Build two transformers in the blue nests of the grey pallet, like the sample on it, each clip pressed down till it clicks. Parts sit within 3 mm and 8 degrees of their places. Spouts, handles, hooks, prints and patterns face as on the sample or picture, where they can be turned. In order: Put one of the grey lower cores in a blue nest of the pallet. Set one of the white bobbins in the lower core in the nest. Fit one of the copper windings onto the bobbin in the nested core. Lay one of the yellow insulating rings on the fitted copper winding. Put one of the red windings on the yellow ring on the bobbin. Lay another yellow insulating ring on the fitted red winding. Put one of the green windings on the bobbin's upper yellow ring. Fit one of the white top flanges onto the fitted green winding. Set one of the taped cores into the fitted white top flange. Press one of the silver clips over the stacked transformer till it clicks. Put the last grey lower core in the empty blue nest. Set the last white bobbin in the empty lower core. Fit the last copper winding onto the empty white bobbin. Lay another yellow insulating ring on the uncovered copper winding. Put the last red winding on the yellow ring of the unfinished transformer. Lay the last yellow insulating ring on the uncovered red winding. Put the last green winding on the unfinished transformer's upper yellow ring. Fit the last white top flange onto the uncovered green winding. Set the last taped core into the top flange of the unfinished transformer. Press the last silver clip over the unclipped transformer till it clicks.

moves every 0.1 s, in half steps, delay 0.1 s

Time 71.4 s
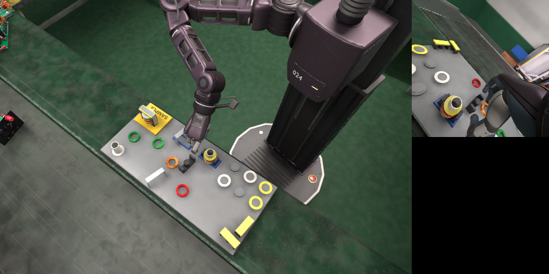C561 R495689347500600495456496410033t513509593i512571594m505537562r492533555l482532550e479629430

Rt500483509i501513508
Rt501487504i501510502
Rt498494500
Rt498498499
hold
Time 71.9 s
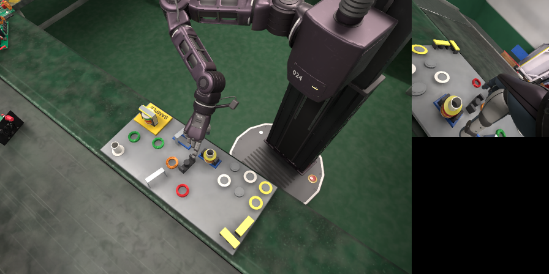C561 R495689347500600495456496410059t514491604i513588604m505537562r492533555l482532550e479629430

hold
Rt500499500
hold
hold
R496488502t500514501i500492501
R488480505t500516501i500488501
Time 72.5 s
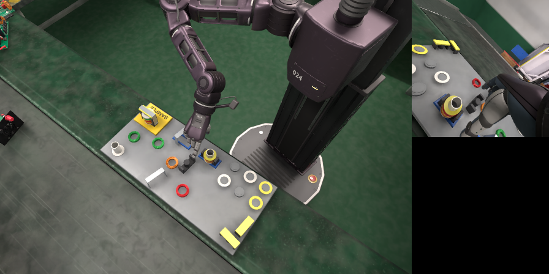C561 R495689347500600495456496410060t513490603i513587604m505537562r492533555l482532550e479629430

R469484511500504500500t500514500i500488500
R447498517502508500500t500505500
R428510523504512500500t500505500i500502499e507492529
R416518526504514500500t500511500i500494500m500500499r500501499l500501499e507494529
R412524528502514502500t500505500i500495500m500501500r500501500l500501500e506500526
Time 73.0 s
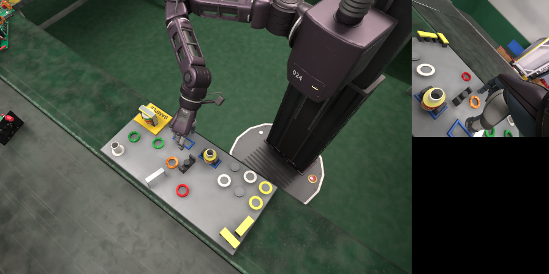C561 R482688351500600497451497413036t513507604i513575605m505537562r492533555l482532550e480627436

R410528529502516502500t500509500i500488500m500500498r500501499l500500499
R416532528504516500500t500495500i500501500m500500501r500500501l500500501
R428534523504514500500
R445536517502510502500l500500501
R465538511502506502500
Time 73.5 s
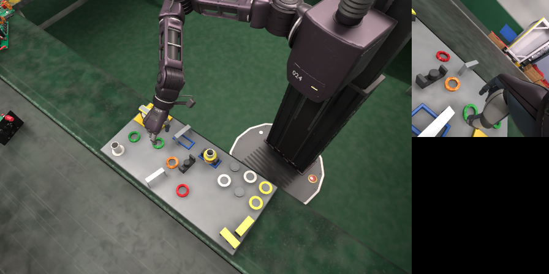C561 R461697358500600499440500420032t513509604i513570605m505537562r492534555l482533550e481628440

R484532506
R496524500
hold
hold
hold
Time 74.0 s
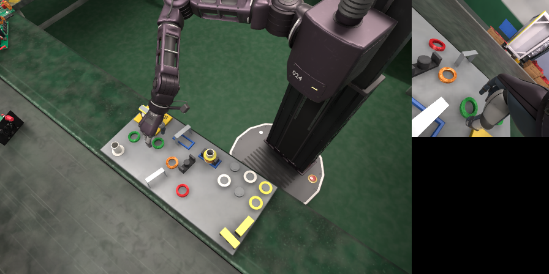C561 R457703360500600500439500421034t513508604i513571605m505537563r492534556l482533550e481631439

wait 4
R502510500
R502522500
R502526500
R502524500
R502516500
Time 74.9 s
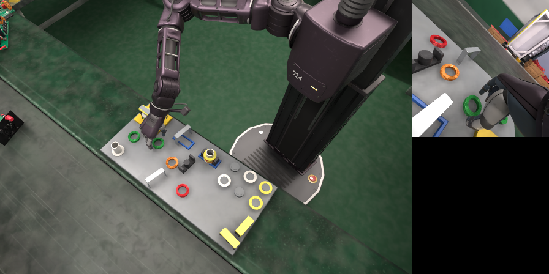C561 R457707360500600500439500421034t513508604i513571605m505537563r492534556l482533550e481633438

R502508498
hold
R502500500
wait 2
R502500500t500507500i500494500
Rt500503500i500498500
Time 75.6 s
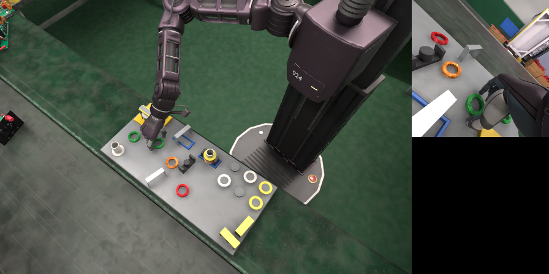C561 R457709360500600500439500421034t513508604i513571605m505537563r492534556l482533550e481634437

Rt500508500i500493500m500500499r500500499l500500499
R502500498t500504500m500499500r499500500l500499500
Rt500504500i500495500m500499500l500499500
R502496500t500502500i500498500
R502484500t501508499i501492499m500501498r500500499l500501499
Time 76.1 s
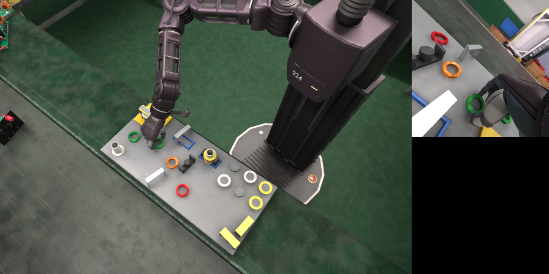C561 R457709360500600500439500421024t512513605i513565605m505536562r491534555l482532550e481634437

R502468500t501514498i501487498m500500497r500500497l501500498
R508450497500496500500t501515497i501485497l501501498
R518436494502494500500t501516497i502484497m500500497l501501498
R541432486502492500500t501516497r500500498l501500498
R566438480500490500500m500500497r500500498l500500498e498472504
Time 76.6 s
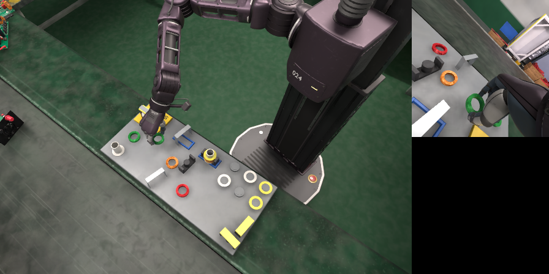C561 R459698359500600501441500419022t513515604i513563605m505536559r491534553l482533548e481630440

R586456472500486500500r500500498l500500498e497480492
R597474467500486498500m500500497r500500498l500500498e494490474
R603488466502486498500
R603494466500488500500m500500498r500501498l500501498
R599500466500488500500
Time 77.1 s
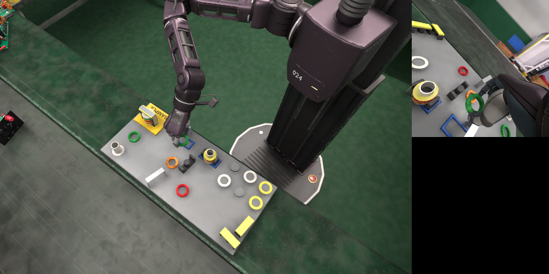C561 R482690351500600501451501413022t513515605i513563605m505536555r491534550l482533545e480626436

R589504469500490500500m500501498r500501498
R574508475500492498500
R559514482
R535518491
R516518494
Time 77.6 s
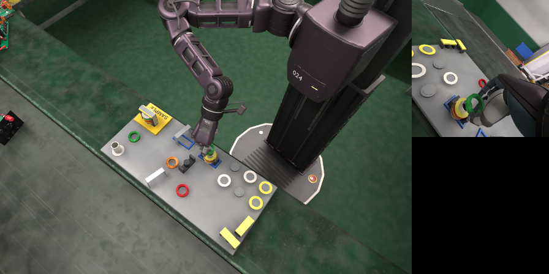C561 R501692345500600501457501410023t513515605i513563605m505537553r492535548l482534543e478630423

R504514498
hold
R502500500
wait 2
R502502502500498502500
R502506502498498502500
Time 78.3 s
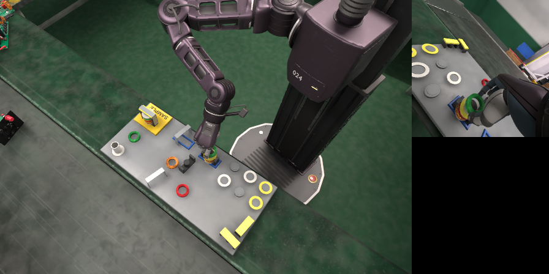C561 R502694344501600501457501410023t513515605i513563605m505537553r492535548l482534543e478632421

R502510502
R502512500
R502514500
R502514500
R500512500
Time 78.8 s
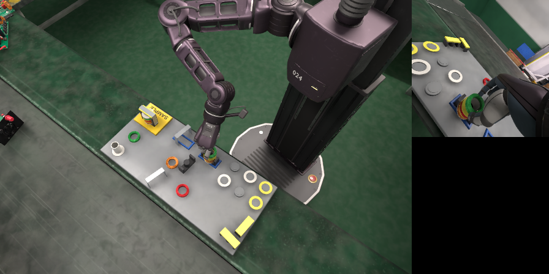C561 R502697345500600500457500410023t513515605i513563605m505537553r492535548l482534543e478634422

R500512500
R500508500
R502506500
hold
hold
